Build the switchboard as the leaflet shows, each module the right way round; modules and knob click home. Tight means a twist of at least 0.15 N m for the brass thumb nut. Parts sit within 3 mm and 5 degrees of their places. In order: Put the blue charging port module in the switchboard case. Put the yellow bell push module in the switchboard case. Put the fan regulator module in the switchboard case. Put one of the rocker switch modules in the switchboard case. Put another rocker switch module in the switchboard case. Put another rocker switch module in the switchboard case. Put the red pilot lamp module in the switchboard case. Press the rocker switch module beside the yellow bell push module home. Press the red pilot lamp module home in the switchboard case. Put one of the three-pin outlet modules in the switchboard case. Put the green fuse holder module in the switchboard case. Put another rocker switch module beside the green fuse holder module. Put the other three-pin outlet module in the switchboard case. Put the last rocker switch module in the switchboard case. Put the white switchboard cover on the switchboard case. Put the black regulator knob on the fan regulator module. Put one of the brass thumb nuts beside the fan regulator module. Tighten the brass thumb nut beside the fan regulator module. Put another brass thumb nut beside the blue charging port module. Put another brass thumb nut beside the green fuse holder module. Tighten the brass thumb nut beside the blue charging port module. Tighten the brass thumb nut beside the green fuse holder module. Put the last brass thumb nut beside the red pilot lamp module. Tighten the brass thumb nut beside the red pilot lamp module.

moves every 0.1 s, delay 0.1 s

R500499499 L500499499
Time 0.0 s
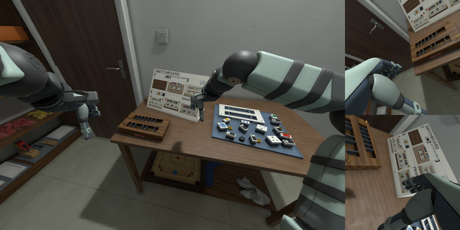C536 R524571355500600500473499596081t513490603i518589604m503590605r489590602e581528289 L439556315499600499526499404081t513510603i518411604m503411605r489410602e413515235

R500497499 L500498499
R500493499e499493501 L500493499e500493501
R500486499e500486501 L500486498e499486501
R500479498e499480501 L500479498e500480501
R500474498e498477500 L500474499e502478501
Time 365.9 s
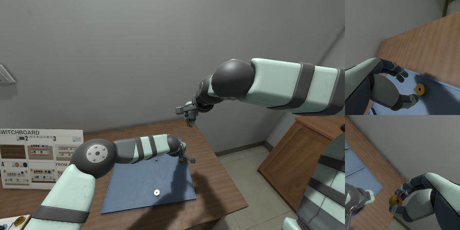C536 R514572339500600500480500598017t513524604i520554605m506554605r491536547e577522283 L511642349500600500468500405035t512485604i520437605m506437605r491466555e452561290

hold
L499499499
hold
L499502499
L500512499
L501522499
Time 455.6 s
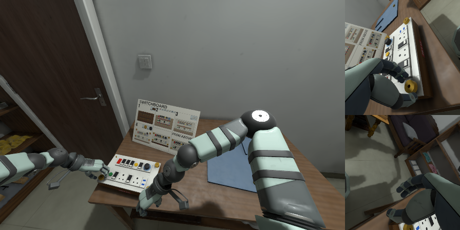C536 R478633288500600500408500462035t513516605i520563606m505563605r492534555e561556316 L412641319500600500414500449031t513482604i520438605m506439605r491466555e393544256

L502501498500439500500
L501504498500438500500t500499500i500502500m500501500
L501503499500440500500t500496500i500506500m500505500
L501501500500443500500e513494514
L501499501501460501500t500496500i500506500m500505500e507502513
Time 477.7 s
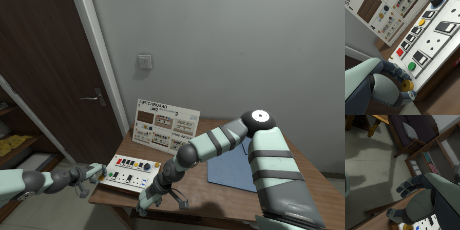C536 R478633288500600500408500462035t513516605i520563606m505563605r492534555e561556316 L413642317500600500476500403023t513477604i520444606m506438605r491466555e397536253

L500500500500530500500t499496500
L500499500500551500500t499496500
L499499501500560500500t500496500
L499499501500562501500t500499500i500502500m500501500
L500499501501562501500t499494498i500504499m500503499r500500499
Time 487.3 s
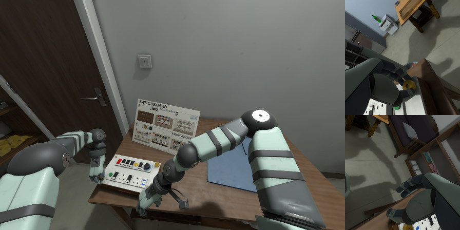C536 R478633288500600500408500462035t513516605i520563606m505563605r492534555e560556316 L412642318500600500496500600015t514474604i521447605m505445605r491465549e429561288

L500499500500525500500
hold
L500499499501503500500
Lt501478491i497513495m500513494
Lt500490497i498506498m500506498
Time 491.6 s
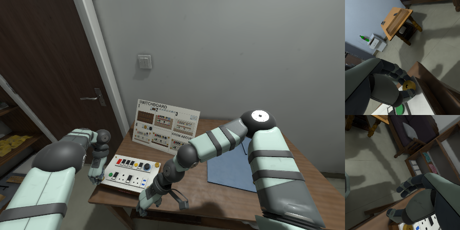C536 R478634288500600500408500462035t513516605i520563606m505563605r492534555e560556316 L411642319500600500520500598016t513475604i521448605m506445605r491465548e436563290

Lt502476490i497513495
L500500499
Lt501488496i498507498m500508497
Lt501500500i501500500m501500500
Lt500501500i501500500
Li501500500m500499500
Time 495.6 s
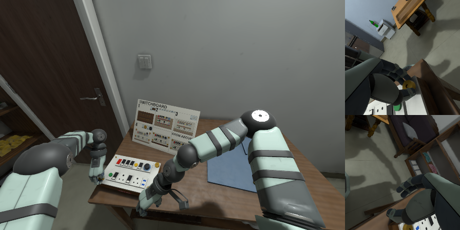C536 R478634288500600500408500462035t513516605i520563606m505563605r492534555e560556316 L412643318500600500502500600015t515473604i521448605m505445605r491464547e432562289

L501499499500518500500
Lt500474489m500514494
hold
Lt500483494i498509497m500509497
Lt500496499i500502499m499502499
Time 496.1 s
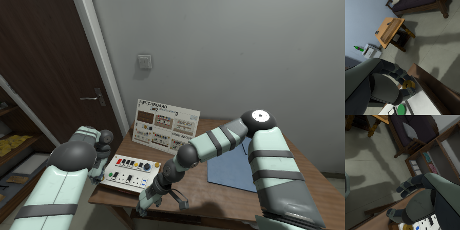C536 R478633288500600500408500462035t513516605i520563606m505563605r492534555e561556316 L412642319500600500524500597015t515473604i521447605m506444605r491464547e438563290

Lt501500500i500499500m499500500
Lt500501500m500499500
Li500499500
Lt500501500m500499500
Lt500503500i500497500m500497500
Lt499508500i499493500m500493500r500501503
Lt498507500r500501504
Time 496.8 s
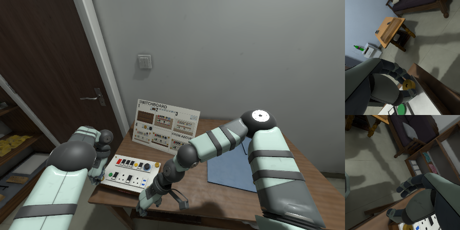C536 R478633288500600500408500462035t513516605i520563606m505563605r492534555e560556316 L412642319500600500524500597024t515478605i521442605m505440606r491464547e438563290

Li499496500m500497500r500501504
Lm500501500r500501505
Lt499500500m500503500r500501504
Li500501500r500501504
hold
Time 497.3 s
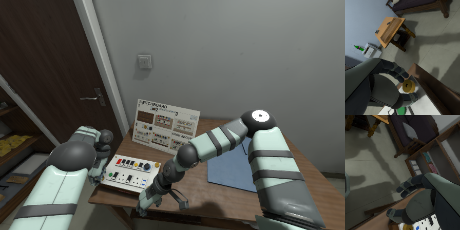C536 R478633288500600500408500462035t513516605i520563606m505563605r492534555e560556316 L412642319500600500524500597031t513483605i520439605m505438606r491466555e438563290

hold
L500500498500482500500
L500500498500464499500
L498498497501453499500t500496500i500504500m500504500
L499499497501450500500t500495500i500505500m500506500
L501499498500458500500t500495500i500506500
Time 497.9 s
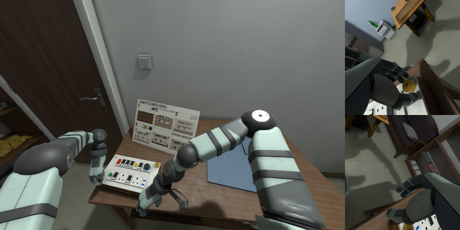C536 R478633288500600500408500462035t513516605i520563606m505563605r492534555e561556316 L412642318500600500473500596028t513481605i520441605m505440606r491466555e419560284

L502499498500478499500t500495500i500506500m500506500
Lt500496500i500506500m500501500
L501499499500500500500t500496500i500506500m500500499
Lt500495499i499503499m500504498
Lt501486495i498507497m500510496r500500498
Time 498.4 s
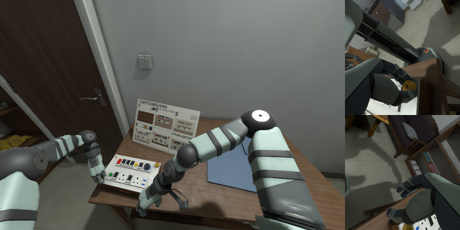C536 R478633288500600500408500462035t513516605i520563606m505563605r492534555e560556316 L412642318500600500446500584019t513477605i521447606m505443606r491466555e414560282

L501500499t502480493i498510496m499513496
Lr500500497
Li498510497
Lt501480493r500500498
Lt501478491i498511496m500512495r500500498
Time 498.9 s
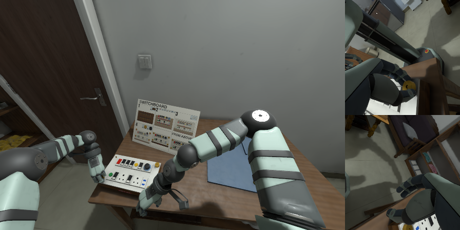C536 R478633288500600500408500462035t513516605i520563606m505563605r492534555e561556316 L412642318500600500447500585016t514475604i520448605m504446605r491466552e414560282

Lt501475490i498513495m500513494r500500498
L501499500500508501500t502473489i498514495m500514494r500500498
L501499500501522501500r500499498
L501499500501533500500t501474489r500499498
L501499500500537500500r500499498
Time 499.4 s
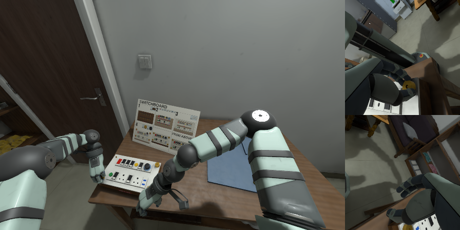C536 R478633288500600500408500462035t513516605i520563606m505563605r492534555e560556316 L412642318500600501470500596015t514474604i521448605m505446605r491465549e420561285

L501500500500538500500e537504512
L501500500500538501500
L501499500500529501500r500499499
L501499500500515500500
hold
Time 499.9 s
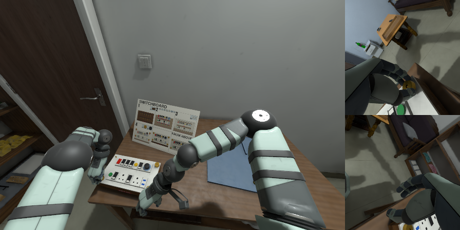C536 R478633288500600500408500462035t513516605i520563606m505563605r492534555e560556316 L411642318500600500523500597015t514474604i521448606m505445606r491464547e437563290

hold
Lt500487496i498507498m500508497
Lt500499500i500499500m500501500
Lt500501500m500499500
hold
Lt500501500i500500499m500500499
Lm500500499
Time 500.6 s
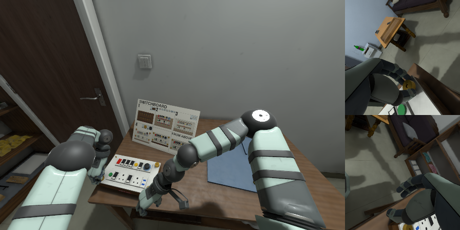C536 R478633288500600500408500462035t513516605i520563606m505563605r492534555e560556316 L412642319500600500524500597019t514476604i521445606m504443606r491464547e438562290

Lt500505500i500496500m500496500r500500501
Lt499507500i499492500m500493500r500501504
Lt499506500r500502505
Li499496500m501498500r500502506
Lt499501500i499500500m501501500
Li500501500m501502500r500500503
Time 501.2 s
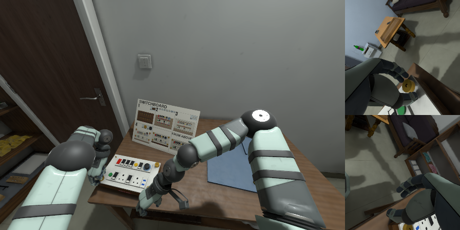C536 R478633288500600500408500462035t513516605i520563606m505563605r492534555e560556316 L412642319500600500524500597032t514482605i520437606m505437606r491466553e438562290

Lr500500502
hold
hold
L500500497500483500500
L500500497500465500500t500499500i500502500m500502500
L499499498500454500500t500496500i500505500m500505500
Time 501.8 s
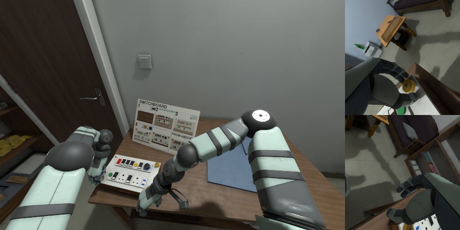C536 R477633287500600500408500462035t513516605i520563606m505563605r492534555e560556316 L411642318500600500508500600031t513482605i520438606m506438606r491466555e428562288

L500499498500452500500t500495500i500506500m500506500
L501499497500465499500i500506500m500506500
L502499498500484500500t500496500i500506500m500506500
Lt500496500i500506500m500507499
L502499500501500500500t500496500i500506500m500501499
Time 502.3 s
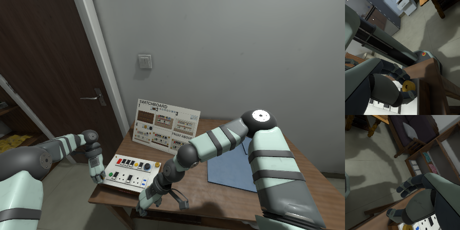C536 R478633288500600500408500462035t513516605i520563606m505563605r492534555e561556316 L412642318500600499452500588019t513477605i520446606m506445606r491466555e416560283

Lt500494499i499504499m499505498
Lt501483494i498508496m499510495r500500498
Lt502474489i497513494m499515493
Lt502474489i498514494m499516493r500500497
Lt502474489i498515495
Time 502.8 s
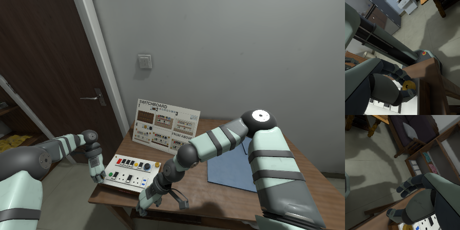C536 R478633288500600500408500462035t513516605i520563606m505563605r492534555e561556316 L412642318500600500452500588015t514474604i520448605m505446605r491466553e416560283

Lm499516493r500500498
Lr500500498
L502499499500501500500r500500498
L501499500500510500500
L501499500501523500500t501474489r500499498
L501499500501532500500
L501499500500534500500
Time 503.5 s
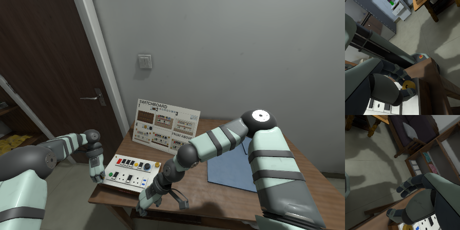C536 R478633288500600500408500462035t513516605i520563606m505563605r492534555e561556316 L412642318500600500471500596015t514475604i521448606m505446605r491466550e422561286

L501499500500535501500r500499498
L501499500500534501500
L502499500500525500500
L501499500500512500500
hold
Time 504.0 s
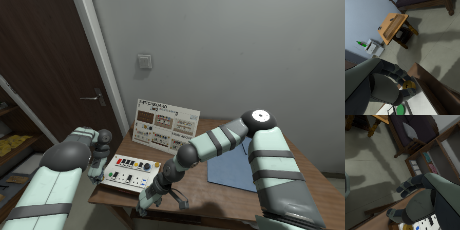C536 R478633288500600500408500462035t513516605i520563606m505563605r492534555e560556316 L411642318500600500522500597014t516474604i520448606m504447605r491464547e437563290

Lt498477491i497514495m500513495
Lt499489497i499506498m500506498
Lt500501500i501500500m501500500
Li501500500m500499500
Lt500501500i500499500
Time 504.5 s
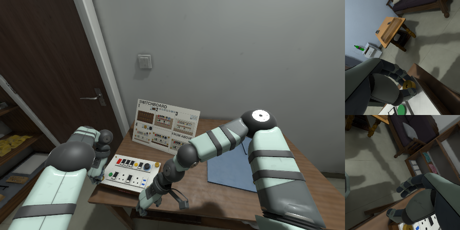C536 R478633288500600500408500462035t513516605i520563606m505563605r492534555e560556316 L412642319500600500523500597018t516476604i521446606m505445606r491464547e437563290

Lm500500499
Lt500502499i499499499m500499499
Lt499505500i499495499m500495499r500500501
Lt498507500i499492499m500493499r500501504
Lt497505500m501493499
Li500497500m501498500r500501505
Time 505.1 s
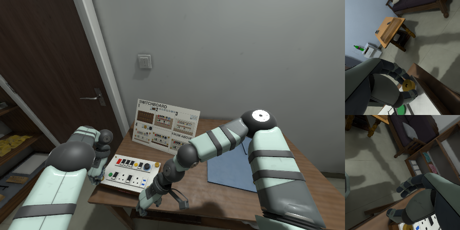C536 R478633288500600500408500462035t513516605i520563606m505563605r492534555e560556316 L412642319500600500524500597029t515481604i520439605m504439605r491465549e437563290

Lt498501500i500501500r500501504
Lr500501504
Lm500501500
Lm500501500
hold
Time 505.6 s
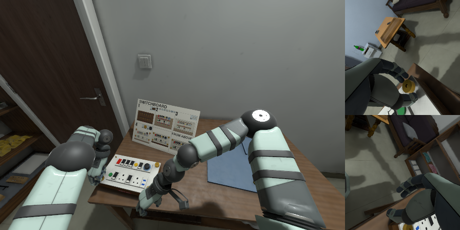C536 R478633288500600500408500462035t513516605i520563606m505563605r492534555e560556316 L412642319500600500524500597031t513483604i520439605m505439605r492466555e437563290

hold
L500500498500482500500e475495495
L501500497501464500500
L500498497501454499500t500497500i500503500m500503500
L500499497500449499500t500496500i500505500m500505500
L500499497500458499500t500496500
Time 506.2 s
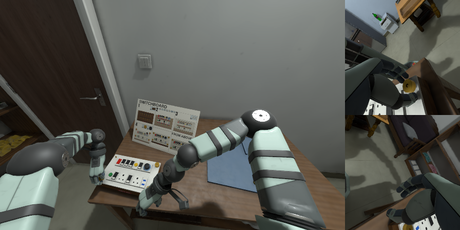C536 R478633288500600500408500462035t513516605i520563606m505563605r492534555e561556316 L412642318500600500464500593027t513481604i520441605m505441605r492466555e419560284

L501499498500478500500t500496500i500505500m500505500
Lt500497500i500505500m500505500
Lt500497500i500505500m500505500
Lt500501500i500505500m500499500
Lt500491498i499504499m500504498
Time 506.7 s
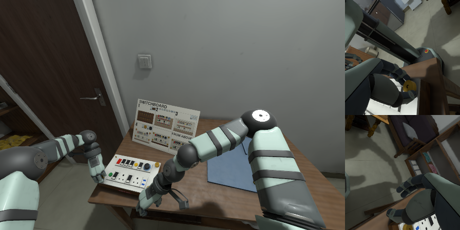C536 R478633288500600500408500462035t513516605i520563606m505563605r492534555e561556316 L412642318500600500447500585018t513477604i520447606m505445605r492466555e415559282

Lt501480494i499508497m499509496r500500498
Lt502476492i498510496m499512495
Lt501482494i499509497m500509497r500500497
Lt500482494i498510497m500510496
Lr500500498
Lr500500498
L501500499500508500500t500480493i499511496m500511496r500500498
L501500500500522500500r500500498
L501499500500533500500t500479492r500499498
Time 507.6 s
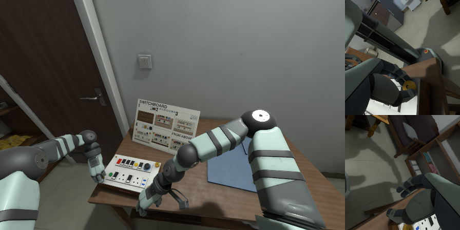C536 R478633288500600500408500462035t513516605i520563606m505563605r492534555e561556316 L412642318500600500454500589016t514476604i520447605m505446605r492466550e418560284

L501499500500536500500t499476491i498513496m499512495r500499498
L500500500500537501500t499474489i497514495m499513494r500499498
L500500500501538501500t497475490
L500500500500529500500i497516494r500499499
L499500500500516500500t494477490i498517494m500513494r500499499
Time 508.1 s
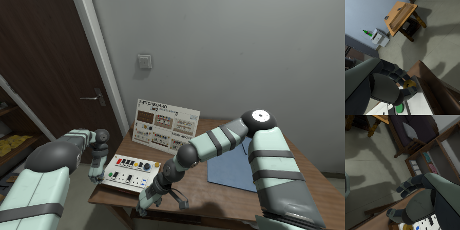C536 R478633288500600500408500462035t513516605i520563606m505563605r492534555e560556316 L412642319500600501516499599015t519473604i519445606m504447605r491465548e436562290

Lt492478490i499518493
hold
Lt495489496i499509497m501507497
Lt501501500i499499500m501500500
Li499498501m501500500
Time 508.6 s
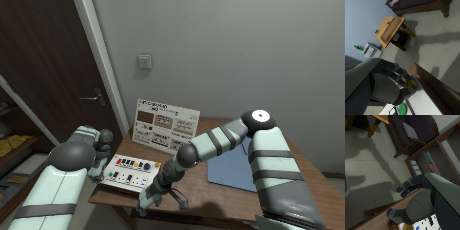C536 R478633288500600500408500462035t513516605i520563606m505563605r492534555e560556316 L412642319500600500524500597014t519472603i521446605m503446605r491464547e438563290

Lt501501501i499498501m501499500
Lt500501500i499499500
Lt499501500i499499499m500499499
Lt499505500i499495499m500495499r500500501
Lt496508500i498494499m501493499r500501504
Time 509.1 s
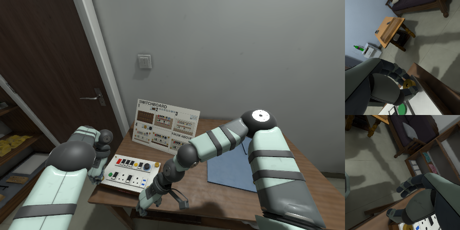C536 R478633288500600500408500462035t513516605i520563606m505563605r492534555e560556316 L412642319500600500524500597020t520475604i520442606m504443605r491464547e438563290

Lt494507501i499495500m501493500
Li500499500m501497500r500501505
Lt496502500i501501500m501500500r500501505
L501499498t498500500
Lt498500500i501501500
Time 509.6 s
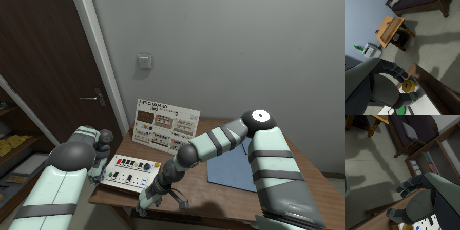C536 R478633288500600500408500462035t513516605i520563606m505563605r492534555e560556316 L412642319500600500524500597032t514482604i520438605m505438605r492466554e438563290

Lm500501500r500500501
hold
L500500498500491500500
L500500497500475500500
L499499497500462500500t500499500i500502500m500501500
L499499497500455500500t500496500i500505500m500504500
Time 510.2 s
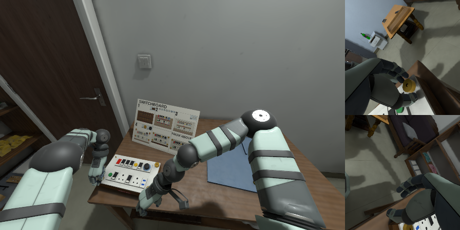C536 R478633288500600500408500462035t513516605i520563606m505563605r492534555e560556316 L412642318500600500493500600031t513482604i520439605m505439605r492466555e426561287

L500499498500456499500i500505500
L501499498500472499500t500496500i500505500m500504500
L502499498500490500500t500496500i500505500m500504500
Lt500496500i500505500m500504500
Lt500496500i500505500m500504500
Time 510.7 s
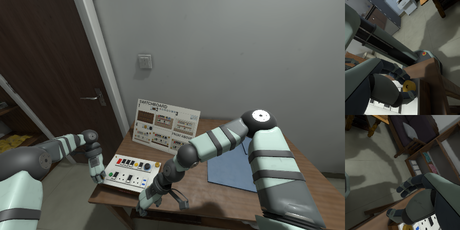C536 R478633288500600500408500462035t513516605i520563606m505563605r492534555e561556316 L412642318500600500453500588020t513477605i520446606m505444605r492466555e416560283

Lt500495499i499503499m500502499
Lt501485495i498507497m500506497r500500498
Lt502475490i498512495m499511495
Lt503474489i498513495m499512495r500500497
L501499499t503474489i498514495m499513495
Lr500500498
Lr500500498
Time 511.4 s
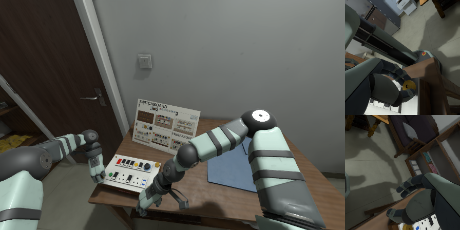C536 R478633288500600500408500462035t513516605i520563606m505563605r492534555e561556316 L412642318500600500453500588015t513475604i520448605m505445605r492466552e416560283

L501499499500502500500r500500498
L501499499500514500500t501483494i498510497m500509497r500500498
L501500499500527500500r500499498
L501500500500533500500r500499498
L501499500500534500500t499482493i498511496m500509496r500499498e533504512
L500500500501534501500t497479492i498513495m500510496
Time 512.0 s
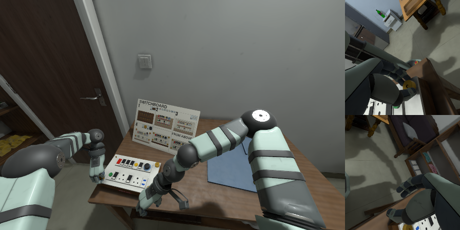C536 R478633288500600500408500462035t513516605i520563606m505563605r492534555e560556316 L412642318501600499488501599015t517474604i520447605m504447605r492465549e426562287

L500500500501531501500t495477491i498515495r500499499
L500499500500519500500t493477490i498517494m501511495r500499499
Lt491478490
Lt489479491i497518493
Lt492486495i497513496m501508496
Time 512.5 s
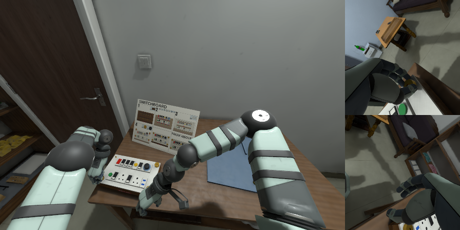C536 R478633288500600500408500462035t513516605i520563606m505563605r492534555e560556316 L412642319500600500524500597011t521470602i522446606m504447605r492464547e437563290

Lt498497500i499503499m500503499
L499501499t501502501i500499500m500500499
Li500498500
Lt500502500m500499500
Lt499502500i499499500
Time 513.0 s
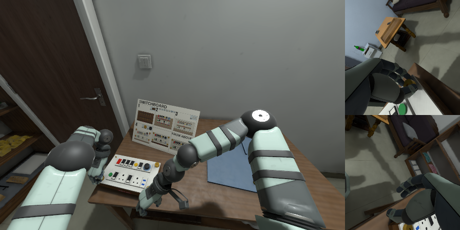C536 R478633288500600500408500462035t513516605i520563606m505563605r492534555e560556316 L412642319500600500524500597016t522472603i522443606m503445605r492464547e437563290

Lt499505500i499497500m500497500
Lt496509501i499493500m501493500r500501503
Lt494509501i499495499m501493500r500502505
Lt493506501i499498499m502495500r500502506
Lm501499500r500501505
Lt497501500m501501500r500500504
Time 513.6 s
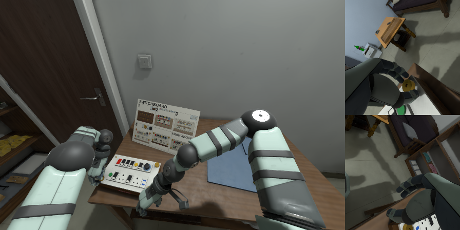C536 R478633288500600500408500462035t513516605i520563606m505563605r492534555e560556316 L412642319500600500524500597031t516481604i520438605m505437605r492466552e437563290

Lt498501500
Lm500501500
hold
hold
L500500498501486500500
L500500498501472500500t500499500i500501500m500502500
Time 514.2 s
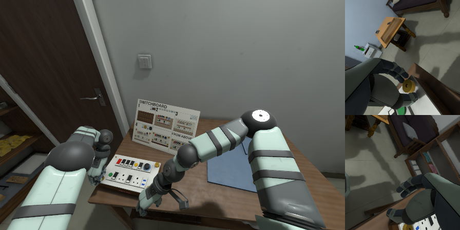C536 R478633288500600500408500462035t513516605i520563606m505563605r492534555e560556316 L412642319500600500522500598031t513482604i520438605m505439605r492466555e435563289

L499499498500466500500t500495500i500504500m500505500
L499499498500468500500
L500498499500479500500i500504500m500505500
Lt499496500i500504500m500501500
L502499499t499496500i500504500
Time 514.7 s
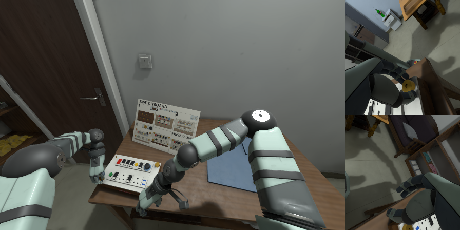C536 R478633288500600500408500462035t513516605i520563606m505563605r492534555e561556316 L412642319500600500473500596023t513478604i520443605m505442606r492466555e421561285

Li500504500m500500499
Lt500496500i500499500
Lt501495499i499503499m500504499
Lt502485495i498508498m500509497r500500498
Lt503477490i498514496m499514495
Lt502478491i498513496r500500498
Lt501484494i499509497m500510497r500500498
Lt501483494i499510497r500500498
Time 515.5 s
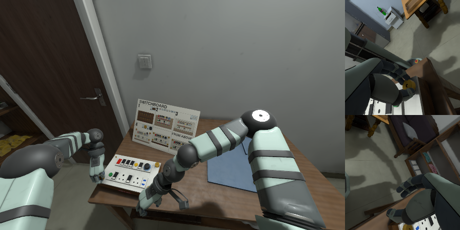C536 R478633288500600500408500462035t513516605i520563606m505563605r492534555e561556316 L412642319500600500474500597016t513473604i520446605m505444605r492466553e421561285

L501500499500502500500t501484494i499509497r500500498
L501500499500514500500r500500498
L501500499500527500500r500500498
L501500499500534501500t500481493i498510497m499510496r500500498
L500500499500533501500t499479491i498512496m499511495r500499498
L500500499500521500500t497477490i498514495m500511495r500499498
